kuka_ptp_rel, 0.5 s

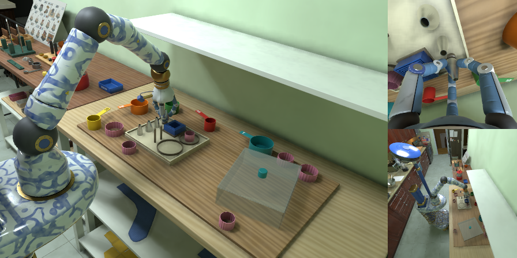R joints 3 31 8 98 -2 40 -33, 588 48 925, 19 7 -98, 77 61 19, 24, tips 0 -20 146, 17 9 146, -18 10 146. Torso joints 517. Base. Camera -218 -804 1585, 65 55 -52, 68 -73 6

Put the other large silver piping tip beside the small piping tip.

PTP_REL {A1 2.93, A2 -0.40, A3 2.24, A4 2.08, A5 2.86, A6 -2.92, A7 -2.95}
GRIP(8.2)
